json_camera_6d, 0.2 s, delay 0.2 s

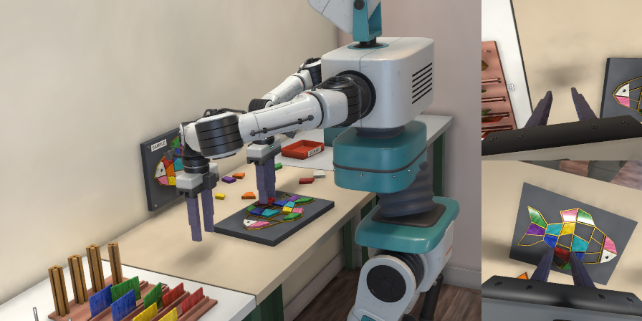R 77 105 1950, 8 95 30, -47 30 -83, 40. L -96 181 1703, 8 95 30, 48 -30 83, 49. Base. Camera 751, -8 -95 -30
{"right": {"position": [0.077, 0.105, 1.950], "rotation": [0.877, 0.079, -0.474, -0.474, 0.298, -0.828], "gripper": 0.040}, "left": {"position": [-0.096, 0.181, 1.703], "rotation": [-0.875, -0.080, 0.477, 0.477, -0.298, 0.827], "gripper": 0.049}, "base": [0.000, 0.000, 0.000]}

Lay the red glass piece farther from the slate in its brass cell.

{"right": {"position": [0.077, 0.109, 1.951], "rotation": [0.877, 0.079, -0.474, -0.475, 0.295, -0.829], "gripper": 0.034}, "left": {"position": [-0.096, 0.181, 1.703], "rotation": [-0.876, -0.080, 0.476, 0.477, -0.299, 0.827], "gripper": 0.049}, "base": [0.000, 0.000, 0.000]}
